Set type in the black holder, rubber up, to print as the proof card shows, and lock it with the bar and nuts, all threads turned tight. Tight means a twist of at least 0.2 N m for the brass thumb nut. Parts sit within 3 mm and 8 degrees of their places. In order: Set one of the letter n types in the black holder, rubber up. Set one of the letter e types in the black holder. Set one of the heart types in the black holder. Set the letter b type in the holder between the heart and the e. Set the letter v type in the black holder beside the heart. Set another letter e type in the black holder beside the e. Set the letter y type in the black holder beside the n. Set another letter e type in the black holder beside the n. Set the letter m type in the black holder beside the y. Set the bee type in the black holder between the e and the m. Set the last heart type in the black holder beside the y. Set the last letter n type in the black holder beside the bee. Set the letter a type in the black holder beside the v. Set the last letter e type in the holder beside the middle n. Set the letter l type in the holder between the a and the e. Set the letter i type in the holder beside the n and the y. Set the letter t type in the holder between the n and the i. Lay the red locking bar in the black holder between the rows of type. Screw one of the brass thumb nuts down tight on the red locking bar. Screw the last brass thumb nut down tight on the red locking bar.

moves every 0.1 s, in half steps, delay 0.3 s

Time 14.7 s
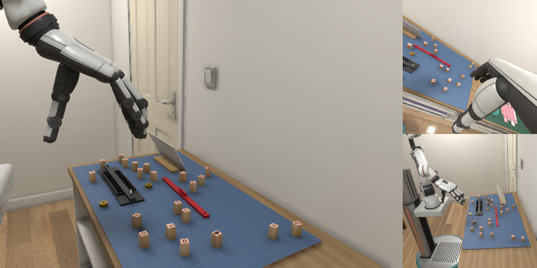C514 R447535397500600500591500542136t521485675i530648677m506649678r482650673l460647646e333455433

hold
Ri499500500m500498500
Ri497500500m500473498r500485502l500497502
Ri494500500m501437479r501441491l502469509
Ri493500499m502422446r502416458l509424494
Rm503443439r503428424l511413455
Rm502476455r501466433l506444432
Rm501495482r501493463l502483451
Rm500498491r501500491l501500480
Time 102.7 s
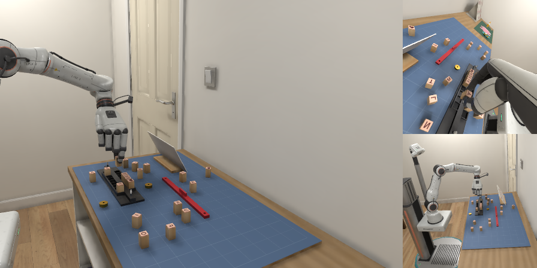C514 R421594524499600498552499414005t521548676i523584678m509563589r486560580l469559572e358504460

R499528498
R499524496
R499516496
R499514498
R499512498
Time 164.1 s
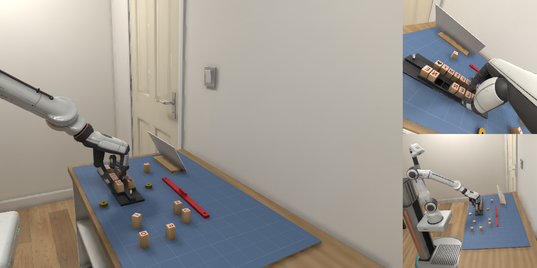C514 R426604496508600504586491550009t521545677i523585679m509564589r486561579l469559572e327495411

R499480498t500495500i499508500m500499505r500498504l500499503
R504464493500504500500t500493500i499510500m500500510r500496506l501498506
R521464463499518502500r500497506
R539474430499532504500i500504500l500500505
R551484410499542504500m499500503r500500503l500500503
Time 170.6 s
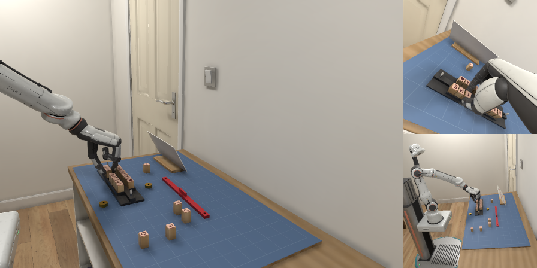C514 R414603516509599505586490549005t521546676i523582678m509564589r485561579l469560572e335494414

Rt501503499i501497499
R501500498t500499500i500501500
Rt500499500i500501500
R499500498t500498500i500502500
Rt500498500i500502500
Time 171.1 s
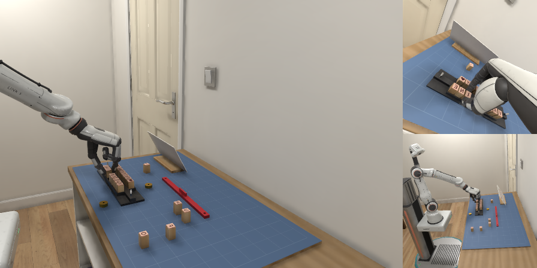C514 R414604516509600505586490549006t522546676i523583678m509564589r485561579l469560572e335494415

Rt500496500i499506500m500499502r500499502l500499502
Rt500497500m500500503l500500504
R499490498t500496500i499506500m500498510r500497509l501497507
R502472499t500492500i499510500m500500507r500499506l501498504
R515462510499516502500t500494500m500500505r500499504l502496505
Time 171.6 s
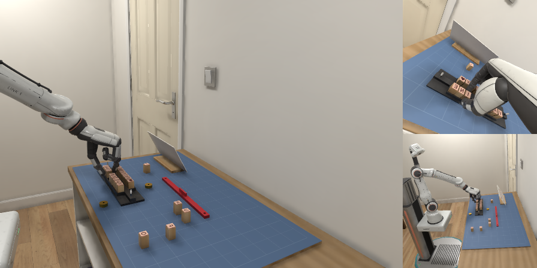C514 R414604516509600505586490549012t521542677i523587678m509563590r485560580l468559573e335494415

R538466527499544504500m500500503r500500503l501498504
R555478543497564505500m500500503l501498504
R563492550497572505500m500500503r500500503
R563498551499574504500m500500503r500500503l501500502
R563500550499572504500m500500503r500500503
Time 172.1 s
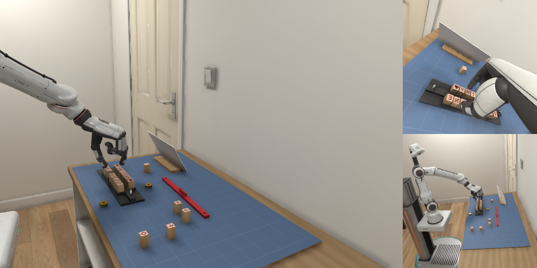C514 R419597519507600503595492530024t521535677i521598678m509562599r486558589l470555581e337494418

R562500548499570502500m500500503l500501502
R560504546501568502500m500500503r500499502
R557506543503566503500
R546512533503554503500
R533522522501538502500l501500500
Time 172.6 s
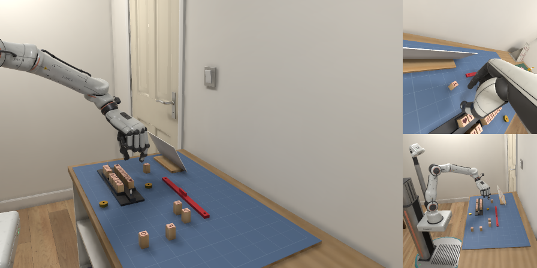C514 R436596533502600499593498463025t521534677i521599678m509562603r486558593l470555584e355499450

R517522510500520500500
R507512502
R502500499501502498500
hold
hold
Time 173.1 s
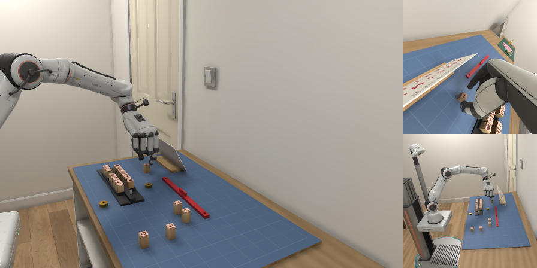C514 R445600540499600500573500432025t521534677i521599678m509562605r486557594l470556585e368512471

R499510498t500505500i500493500
R499520496t500511500i500488500
R499526496t500512500i501486500
R498522499t500511500i501487500
R498512499t500509500i501493500
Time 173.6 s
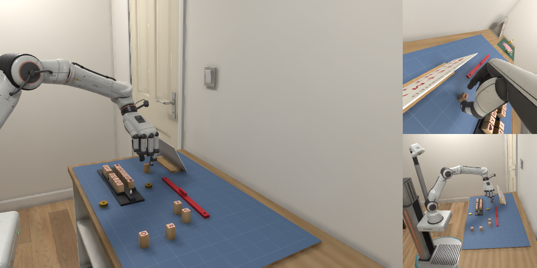C514 R446602540500600500573500432021t521537677i521596679m509562605r486557594l470556585e368513471

Rt500501499i500496498l500500499
Rt501505497i502491496m500500497r500501497l500500497
R499500498t501509496i502487495m500499495r500500496l501500496
Rt502512496r500500496l501501496
Rm500500495r500500496l501501496
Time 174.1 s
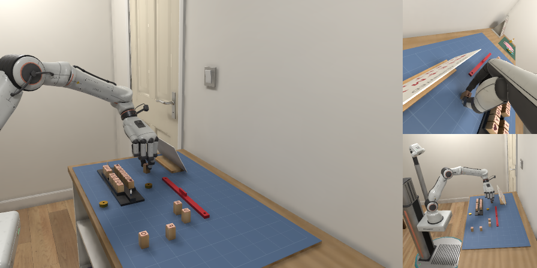C514 R445606540500600500573500432006t521546677i522584679m509562605r486557594l470556585e369514472

Rm500500495r500500496l501501496
Rt501511497r500501496
R499496496m500500496r500501496l500501497
Rm500500496r500501496l500501497
hold
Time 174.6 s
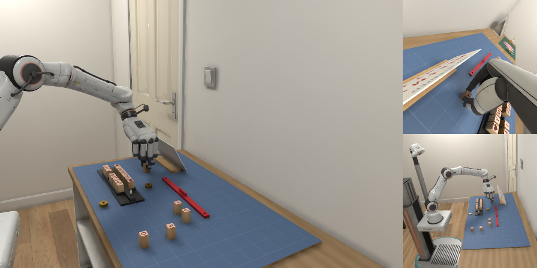C514 R445606540500600500573500432004t521547676i522583678m509562597r486557587l470557578e369514472

Rm500500496r500501496l500501497
hold
Rm500501497r499502498l500501498
R499488498
R499472496m499502498r499502499
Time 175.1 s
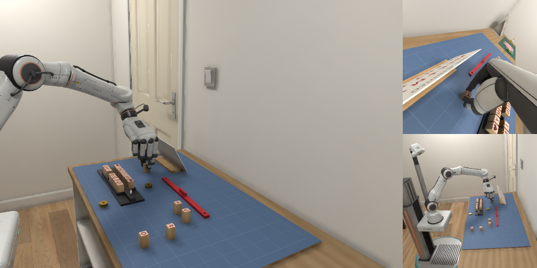C514 R445606540500600500573500432005t521546676i522583678m510562592r486559581l469558574e369513472

R493454489500512500500
R482440480500534500500
R469444469501556502500
R460464457501574502500
R456484450501586502500
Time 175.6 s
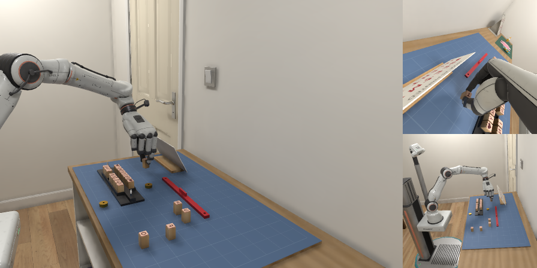C514 R444599538500600500568500426006t521546676i522583678m509564589r486561580l469559572e368513471

R453496448499590502500
R451498447499592504500
R451500447499592504500
R453500448499588504500
R454500450499584504500
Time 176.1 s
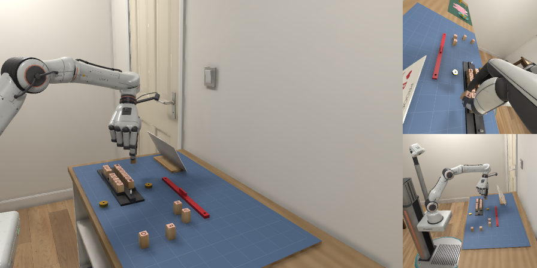C514 R433592527501600502500502400006t521547676i522583678m509564589r486561580l469559572e372515472

R456500452501578504500
R462500456501570504500
R468502467501556504500
R477508477501538502500
R488508485501522502500
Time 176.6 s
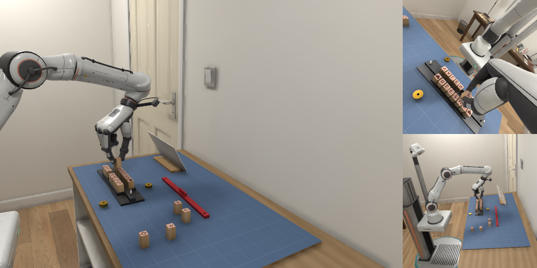C514 R421592515502600502429503430006t521547676i522583678m509564589r486561580l469559572e374511464

R495504491
R498500494501502502500
hold
hold
R498514499
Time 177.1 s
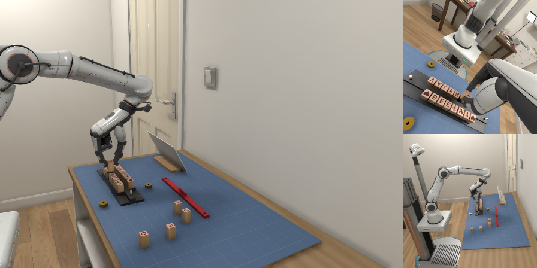C514 R417594511501600502413502450006t521547676i522583678m509564589r486561580l469559572e373507457

R498530499
R499534498
R499528496502502499500
R497520497503502497500
R497512495504500493500
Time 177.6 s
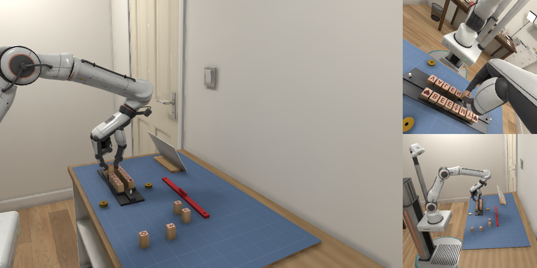C514 R417598511501600501413502450006t521547676i522583678m509564589r486561580l469559572e374508458

R495506495506498490500
R495504495508500492500
R497500497505500495500
R499498496
hold
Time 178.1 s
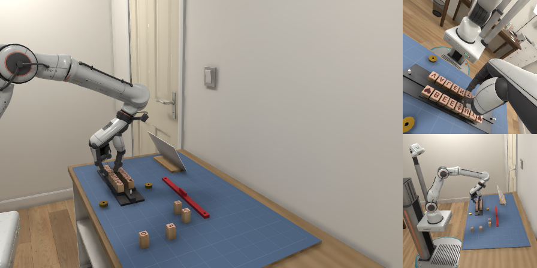C514 R417603510506600504413508451006t521547676i522583678m509564589r486561580l469559572e372506457

hold
Rt501506499i501495499
R499500498t499500500i500499500
Rt500499500i500501500
R499500496t500498500i500501500
Rt500498500i499502500
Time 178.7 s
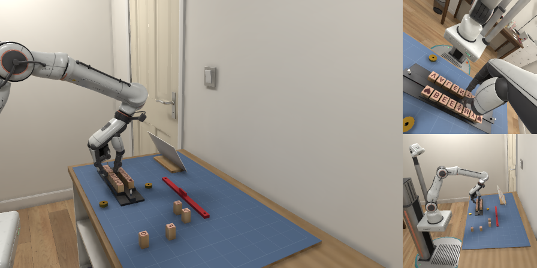C514 R416603510508600506414510451006t521546676i522583678m509564589r486561580l469559572e371505455

Rt500497500i499503500
hold
R499492498
R499482498
R499478498
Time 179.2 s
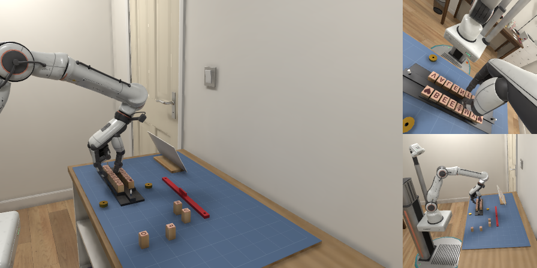C514 R416604510508600506414510451010t521543676i522585678m509564589r486561580l469559572e371505455

R499478498i500503500m500500503r501498503l499499502
R499484498t501501501m500498510r501499505l499499505
Rm500499507r501499505l500498504
Rm500499510r500498509l501498508
Rt500499500i499500500m500500508r499498507l501499505
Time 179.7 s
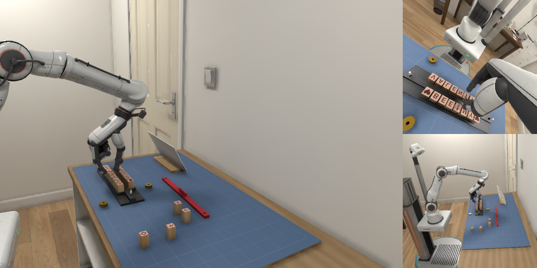C514 R417600510508600506414510451013t521542676i522588678m509564589r486560580l469559573e370505455

Rt500499500r499499506l501501504
Rt500496500i499505501
Rt499483503i498521503
Rt500463503i499536502m500500501r500500501l500499501
Rt500453499i499549497r500500502
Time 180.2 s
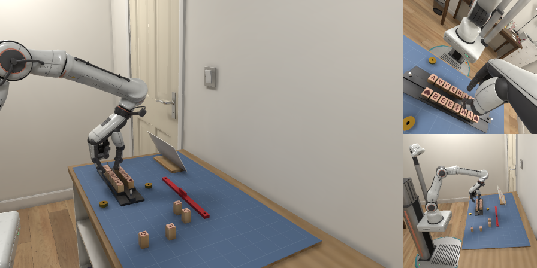C514 R417599510508600506414510451013t521542677i521591678m509562603r486557591l469557582e370505455

Rt501460496i502538495m500500501l501498502
Rt500476495r500500501l501499501
Ri501506498l501499501
hold
hold
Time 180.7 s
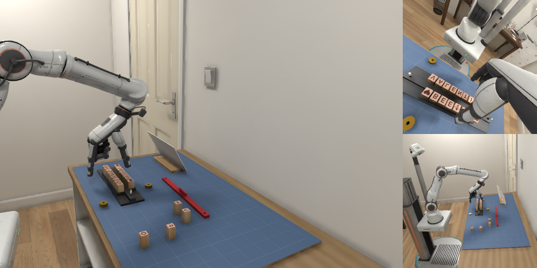C514 R417599510508600506414510451086t521495678i520642678m509562605r486557593l469556583e370505455

Rt500504501i500499500l500500501
R509490494500494500500t500510501i500495500
R522484490500486500500t500515501i500490500
R534484489501478502500t500513500i500493499
R545490484499470502500t500512500i500495498
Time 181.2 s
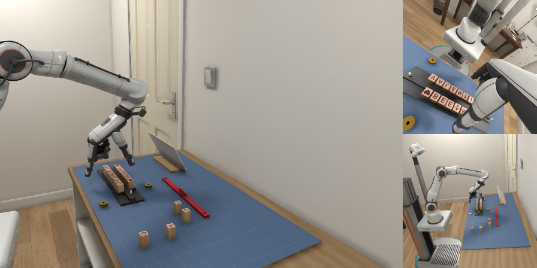C514 R417599510508600506414510451096t521485675i521643678m509562605r486557594l470555584e370505455

R559494480498462501500t500512500i500494499
R569496478498456499500t500513500i500489500
R574498476498450499500t500512500i500488500
R578500475498448499500t500510500i500488500
R582500474496446499500t500509495i500488494
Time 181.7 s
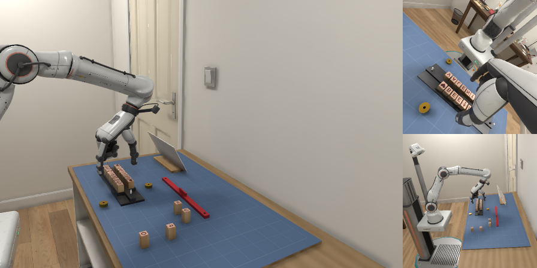C514 R427596507505600507428509431069t521506677i521630678m509562605r486557594l469555585e374507457

R584498474496446499500t500509489i500488488
R584498474497444497500t501506493i500494495
R584498474497444497500t500501504i500499505m500499498r500500498l501500498
R582498474497446497500t500494508i500499495m500499500r500499500l501500500
R584498474498446494500t500499501i500497492r500500501
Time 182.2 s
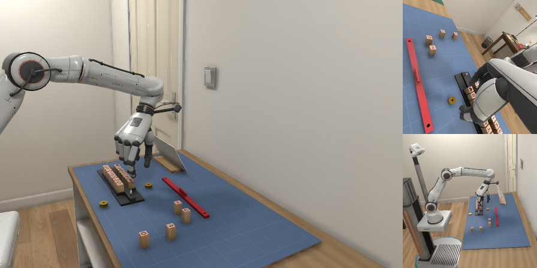C514 R449596500500600507470506405041t521523672i522609672m509562605r486557594l469555585e380512460

R580498475498446494500t500503491m500500501r500500501l500500501
R574500476499450496500t500505489
R565506479499458496500t499503497i500498500r500500499
R554508484498464494500t500506500i501494499m500500496r500501496l500501497
R538512488500474494500t500501497i500501500m500501500r499500500l501500500
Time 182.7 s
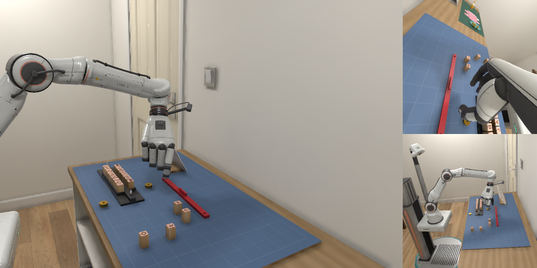C514 R472596493498600504522505402038t522524672i522605665m509561605r486557594l470555585e383512457

R523516492501482496500t500499497i500502500m500500501r500500501
R511510495t500497497
Ri500501500
hold
hold
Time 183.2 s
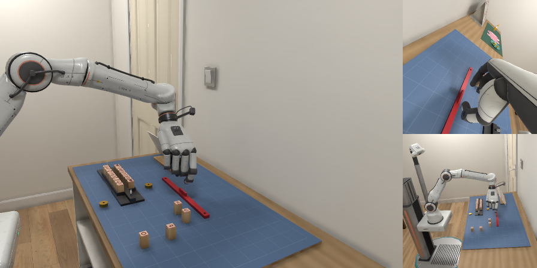C514 R485599489498600502550503413033t522529664i522605664m509562604r486557593l470556584e384511454

R498512499
R498528499
R499538498
R499538498
R498534499
